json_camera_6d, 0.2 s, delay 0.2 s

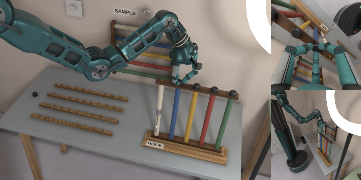R 162 -39 1118, -2 76 65, -99 -8 6, 17, tips 0 -17 152, 14 8 152, -15 8 152. Base. Camera 1759, 2 -76 -64
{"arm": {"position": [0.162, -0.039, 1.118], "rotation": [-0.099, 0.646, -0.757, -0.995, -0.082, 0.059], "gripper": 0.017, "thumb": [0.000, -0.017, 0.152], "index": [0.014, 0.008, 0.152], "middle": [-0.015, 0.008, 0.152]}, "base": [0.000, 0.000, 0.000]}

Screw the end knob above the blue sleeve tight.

{"arm": {"position": [0.163, -0.039, 1.121], "rotation": [-0.826, 0.347, -0.445, -0.564, -0.543, 0.622], "gripper": 0.002, "thumb": [0.000, -0.013, 0.150], "index": [0.008, 0.005, 0.150], "middle": [-0.009, 0.006, 0.149]}, "base": [0.000, 0.000, 0.000]}
